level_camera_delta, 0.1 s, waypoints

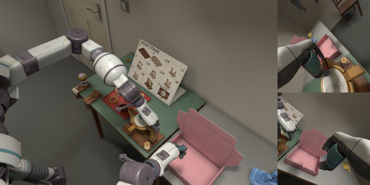R 111 841 369, 31 94 15, 70 -33 64, 56, tips 21 20 153, 30 96 155, 6 96 154. L 47 995 635, 21 96 17, -69 2 72, 33, tips 20 -21 153, 23 -91 155, 9 -56 79. Base. Camera 1164, -2 75 66, 100 3 0

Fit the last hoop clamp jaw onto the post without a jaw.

R500499501500500500499t500500500i500500500m500499500 L500500500500500501506t500505500i499494500m500500500
